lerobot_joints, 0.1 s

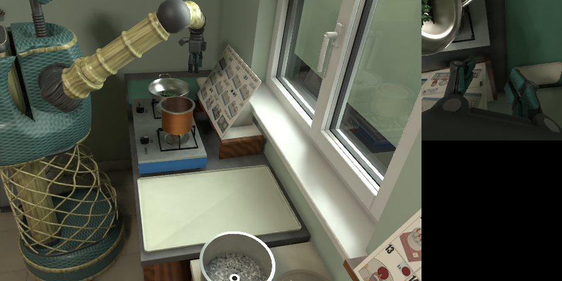R joints 131 23 53 100 -54 -69 96, 724 -29 247, 0 0 -100, 62 79 0, 69. Torso joints 556. Base. Camera -41 -1590 1006, 40 72 -57, 89 -46 5
{"j1.pos": 131.0, "j2.pos": 23.2, "j3.pos": 52.7, "j4.pos": 100.1, "j5.pos": -53.7, "j6.pos": -69.3, "j7.pos": 95.6, "grip.pos": 62, "t1.pos": 555.8, "forward.pos": 0.0, "left.pos": 0.0, "turn_left.pos": 0.0}

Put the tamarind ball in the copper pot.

{"j1.pos": 125.9, "j2.pos": 18.5, "j3.pos": 53.0, "j4.pos": 91.6, "j5.pos": -54.4, "j6.pos": -68.7, "j7.pos": 92.3, "grip.pos": 62, "t1.pos": 556.6, "forward.pos": 0.0, "left.pos": 0.0, "turn_left.pos": 0.0}
